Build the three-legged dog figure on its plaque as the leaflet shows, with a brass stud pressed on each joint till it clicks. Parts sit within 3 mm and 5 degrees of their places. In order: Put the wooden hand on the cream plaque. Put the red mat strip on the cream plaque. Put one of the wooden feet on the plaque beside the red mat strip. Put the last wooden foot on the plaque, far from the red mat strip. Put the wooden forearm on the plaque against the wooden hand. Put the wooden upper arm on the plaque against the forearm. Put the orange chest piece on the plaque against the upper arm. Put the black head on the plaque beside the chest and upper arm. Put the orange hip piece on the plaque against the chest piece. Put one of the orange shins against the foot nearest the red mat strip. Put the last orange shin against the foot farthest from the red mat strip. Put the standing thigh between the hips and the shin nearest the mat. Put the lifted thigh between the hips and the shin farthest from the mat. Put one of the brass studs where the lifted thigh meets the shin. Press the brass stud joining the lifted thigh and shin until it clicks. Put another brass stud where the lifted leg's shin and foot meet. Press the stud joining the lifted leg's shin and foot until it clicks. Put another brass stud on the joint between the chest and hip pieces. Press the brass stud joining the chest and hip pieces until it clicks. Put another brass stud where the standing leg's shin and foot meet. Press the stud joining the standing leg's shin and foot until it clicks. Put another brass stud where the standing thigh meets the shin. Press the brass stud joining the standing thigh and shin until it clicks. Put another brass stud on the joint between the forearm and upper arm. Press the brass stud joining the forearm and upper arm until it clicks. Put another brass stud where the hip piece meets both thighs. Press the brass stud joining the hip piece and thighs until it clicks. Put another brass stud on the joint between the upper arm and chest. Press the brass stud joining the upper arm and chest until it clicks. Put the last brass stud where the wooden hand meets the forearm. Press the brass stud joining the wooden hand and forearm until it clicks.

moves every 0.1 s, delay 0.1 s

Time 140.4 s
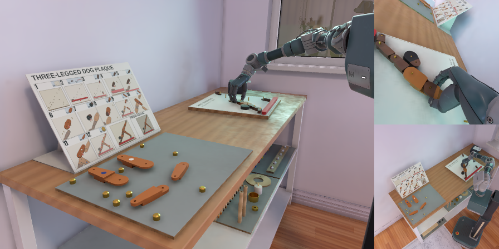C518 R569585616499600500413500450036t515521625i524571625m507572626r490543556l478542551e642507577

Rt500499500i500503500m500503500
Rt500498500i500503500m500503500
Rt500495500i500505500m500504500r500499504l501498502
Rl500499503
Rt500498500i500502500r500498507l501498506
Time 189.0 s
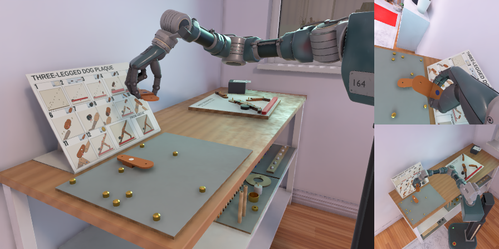C518 R474543460500600501407500463033t514522624i524570626m506569625r490542556l478542551e550513523

R540502566500519499500
R541502567500519499500e583456538
R541502568501519499500e586455528
R541502569500519499500e588457518
R542502570501519499500e585462508
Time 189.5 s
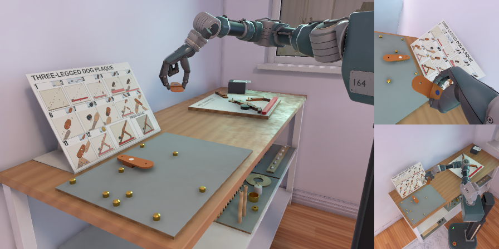C518 R495543495500600500400500496033t514522624i524570626m506569625r490542556l478542551e586494539

R543501570501520499500e581469500
R543501571500520499500e576477494
R543502571500520499500e570483490
R542501572500520500500
R542501571501520499500
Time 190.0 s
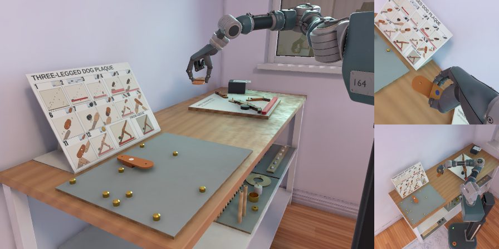C518 R517543532500600500405500531033t514522624i524570626m506569625r490542556l478542551e620483536

R542501570501520499500
R542501569500520499500
R541501568500520500500e529507491
R540501567501519500500e522510494
R539501565501519500500e514511497
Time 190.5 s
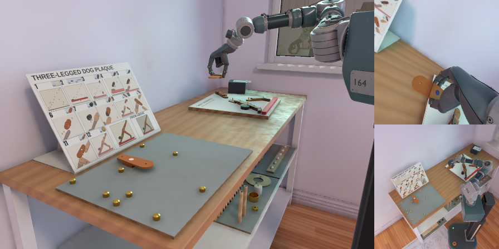C518 R539544569500600500421500562033t514522624i524570626m506569625r490542556l478542551e637481530

R539500563500518499500t504524494i499487497r500501500e507511500
R538500561500518499500
R536501560501517500500
R535502558501517500500
R533506555500517500500
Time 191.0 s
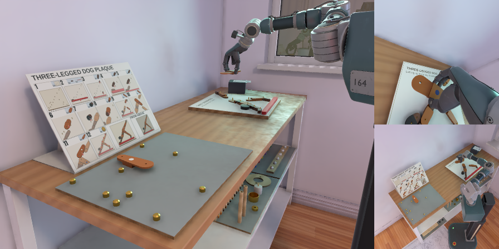C518 R559544601500600500444500583033t516522624i524570626m506569625r490543556l478542551e639483530

R530513551500516500500
R527523545501515499500
R522534536501515499500
R516542527501515500500
R510547518501514500500
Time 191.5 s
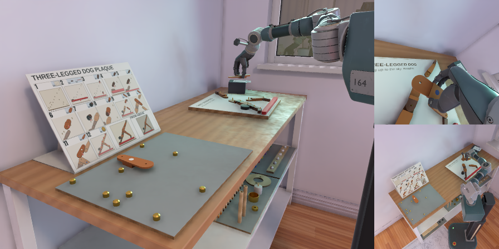C518 R573557624500600499468501595033t516522624i524570626m506569625r490543556l478542551e633490534

R506547510501512499500
R502543503500510499500
R500536499500508500500
R499528497501506500500
R499519496
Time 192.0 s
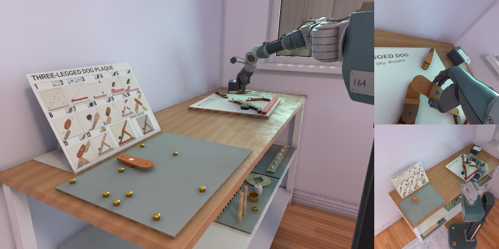C518 R575577628500600499484501599033t516522624i524570626m506569625r490543556l478542551e626498538

R499509496
hold
hold
hold
R501502494500501500500
R502504494
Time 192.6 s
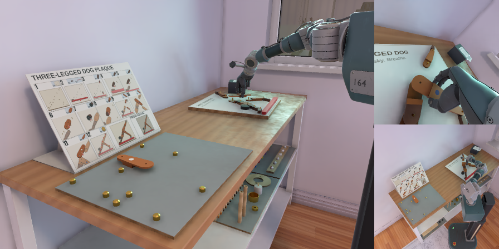C518 R575579628500600500485500599033t516522624i524570626m506569625r490543556l478542551e625499538

R502504494
hold
hold
Rt502524494
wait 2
R500500497
R500501497
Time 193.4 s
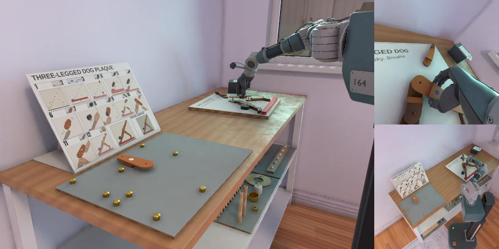C518 R576580628500600500486500599033t515522625i524570626m506569625r490543556l478542551e626500538

R500503496
R500504495
R500504496
R499504496
hold
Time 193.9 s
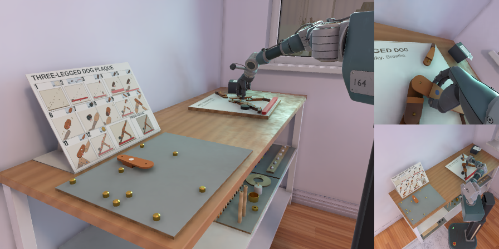C518 R576582628500600499486501599033t515522625i524570626m506569625r490543556l478542551e625501538

hold
hold
R500502495
R500505495
R500508496
R500508496
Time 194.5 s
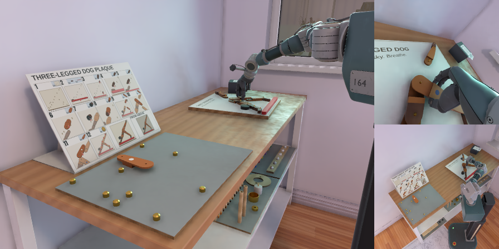C518 R576584628500600499486500599033t515522625i524570626m506569625r490543556l478542551e625502538

hold
hold
R500502495
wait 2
Rt501512498i499493499m500495499
Rt500499500i500499500m500499500
Ri500501500m500501500
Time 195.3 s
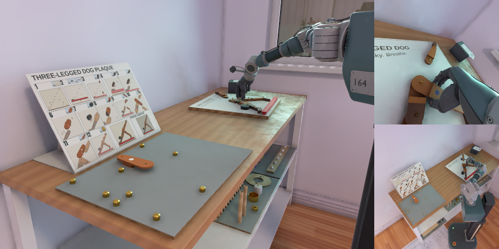C518 R576585628500600500486500599035t515520625i524570626m506569625r490543556l478542551e624503538

Rt500499500i500502500m500502500
Rt500499500i500503500m500503500
Rt500498500i500504500m500503500
Rt500493500i500509500m500508500r500498503l501498502
Ri500510500m500509500r500497504l500499503
Rt500493500i499509500m500508500r500498507l501498506
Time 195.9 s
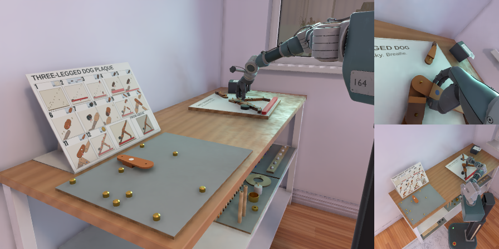C518 R576585628500600500486500599048t515515625i524578625m506577625r490541559l478541553e624503538

Rm500506500l500499504
R500501495r500500504
R500500495t500501500i500500499m500500501r500500503l500499503
R500493495t500505500i500499500
R499482494500499499500t500513499i500494500m500495500r500500499l501500500
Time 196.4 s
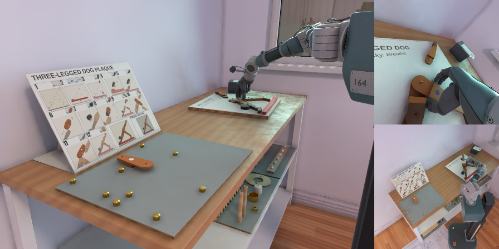C518 R576584628500600500485500599053t515514625i523581625m506581626r490540566l478539559e625502538

R494475485500495500500t501520497i500491500m500491498r500500497l501501497
R485475469500489500500t500497500i500499500m500499500r500500501l500500501
R476481455500484500500l500500502
R469489446500482499500l500500502
R465495442500480500500m500501500l500500501
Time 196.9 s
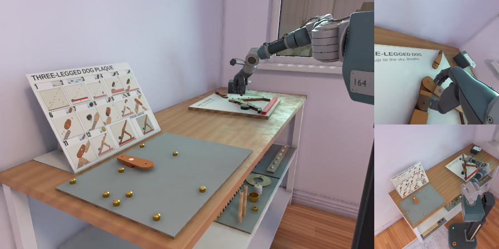C518 R568574613500600500466500594048t515516624i523578625m506578625r490540566l479539559e632493535

R464499440500480500500t500499500
R465501440500480500500
R465502440499479500500
R465501440499479500500
R465501439499479500500
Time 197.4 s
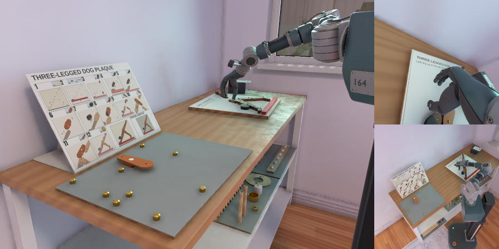C518 R550573585500600501435500576049t515515624i523578625m506578625r490540566l478539560e635490533

R465502439500480499500
R465502439500480499500e487505506
R465502439499479499500e484507507
R465502439499479500500e481504507
R465502439499479500500e476503508
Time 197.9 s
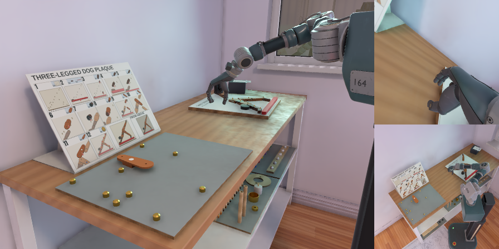C518 R532573555500600501412500548049t515515624i523578625m506578625r490540566l478539560e629492536

R465502439500480500500
R465501440500480500500
R465502440500480499500
R466502440499479499500e467505506
R466502439499479500500
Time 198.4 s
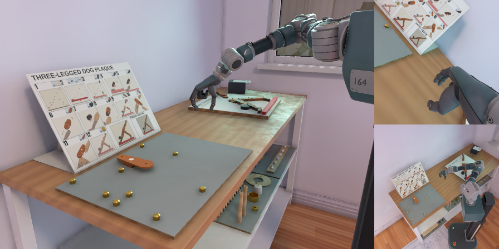C518 R515573526501600501401501514049t515515624i523578625m506578625r490540566l478539560e612495540

R466501440500479500500
R466501439500480500500
R466502440500480499500
R466502440500480500500
R466501440500479500500
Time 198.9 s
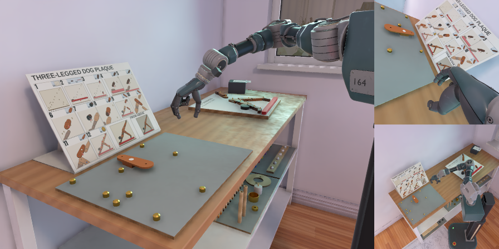C518 R498573497500600501402501479049t515515624i523578625m506578625r490540566l478539560e587500540

R466501440500479500500
R466501440500480500500
R466501441500480500500
R466501441500480500500
R466501441500480500500
